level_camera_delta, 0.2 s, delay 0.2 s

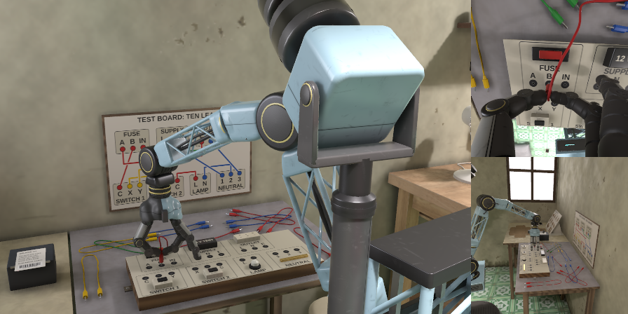R -210 621 1186, -1 100 -3, 94 2 35, 4, tips 0 -16 158, 30 95 176, 0 11 161, -30 95 176. Camera 1519, 0 27 96, 100 0 0

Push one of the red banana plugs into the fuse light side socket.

R500512500500500500496t500515490i500500500m500476484r500500500
